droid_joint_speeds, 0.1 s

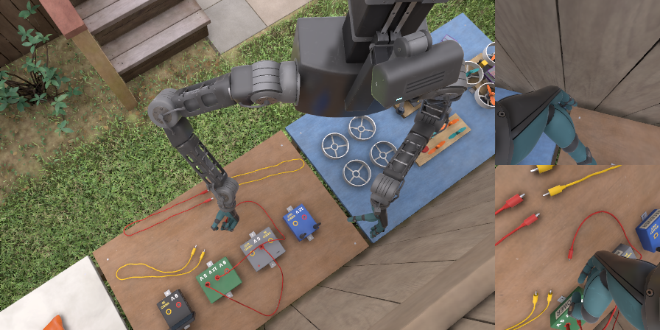R joints -5 72 -46 111 8 -38 -58, 390 -430 95, 73 -51 -46, -9 59 -80, 10, tips 17 29 106, 17 65 108, 6 43 74, -10 40 66. L joints -9 23 -33 124 -4 -82 116, 396 106 174, 25 -57 -78, -44 -78 44, 96, tips 15 12 123, 21 -106 124, 4 -106 125, -13 -107 122. Torso joints 545. Base. Camera 545 -295 1530, -28 -1 -96, 2 100 -2

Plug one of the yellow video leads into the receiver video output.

[0.27, 0.04, -0.31, 0.23, 0.50, -0.81, -1.02, 0.90, 0.000, 0.000, 0.000, 0.000, 0.000, 0.000, 0.000, 0.000, 0.000, 0.000, 0.000, 0.000, 0.01, -0.01, -0.01, -0.01, 0.00, 0.00, 0.00, 0.00, 0.000, 0.000, 0.000, 0.000, 0.000, 0.000, 0.000, 0.000, 0.000, 0.000, 0.000, 0.000, 0.000, 0.000, 0.000, 0.00]
